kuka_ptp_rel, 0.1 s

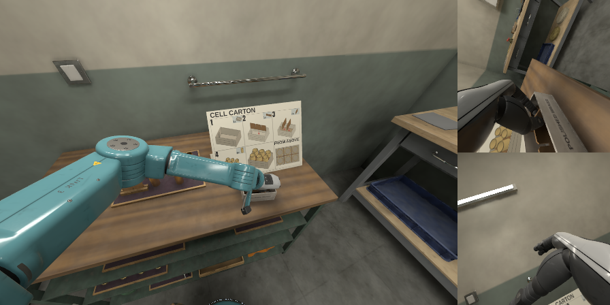R joints 106 31 -47 128 -134 78 -56, 426 3 592, 34 90 -26, 91 -25 34, 96, tips 15 -12 123, 21 106 124, 4 106 125. L joints 84 12 -104 91 34 -43 27, 516 -75 46, 41 7 -91, -31 95 -6, 0, tips 14 -38 124, 16 -53 125, 7 -44 66. Torso joints 304. Base. Camera 152 12 546, 73 10 -67, 14 -99 0

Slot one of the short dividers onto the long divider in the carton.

L: PTP_REL {A1 0.08, A2 0.05, A3 0.03, A4 0.09, A5 0.09, A6 -0.04, A7 -0.03}
L: SET_thumb({thumb_x -0.2, thumb_y 2.3, thumb_z -0.1})
